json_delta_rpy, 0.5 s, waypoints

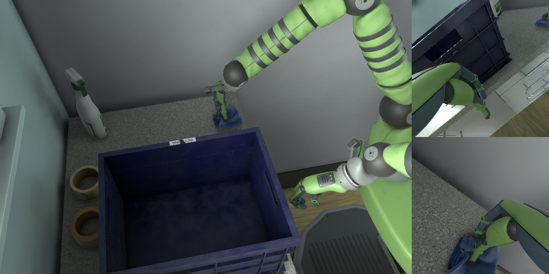R 568 -452 931, 0 15 -99, 8 -99 -15, 21, tips 14 8 146, 23 43 144, 6 45 144. L 419 -19 994, 0 0 -100, -98 18 0, 21, tips 15 -23 147, 23 -59 144, 6 -59 143. Camera 765 387 1885, -10 -61 -79, -98 19 -3

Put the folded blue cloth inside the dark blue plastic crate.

{"right": {"position": {"x": -0.6, "y": 4.0, "z": 9.2}, "rotation": {"roll": -0.4, "pitch": 0.3, "yaw": 0.0}, "grip": 0.02, "thumb": {"thumb_x": 1.0, "thumb_y": 15.0, "thumb_z": 2.0}, "index": {"index_x": -2.0, "index_y": -8.0, "index_z": -4.0}, "middle": {"middle_x": 0.0, "middle_y": -3.4, "middle_z": -1.6}}, "left": {"position": {"x": 0.1, "y": 0.3, "z": 0.0}, "thumb": {"thumb_x": 0.0, "thumb_y": 0.3, "thumb_z": 0.0}, "index": {"index_x": -0.4, "index_y": -0.2, "index_z": -0.1}, "middle": {"middle_x": 0.0, "middle_y": 0.1, "middle_z": 0.0}}}
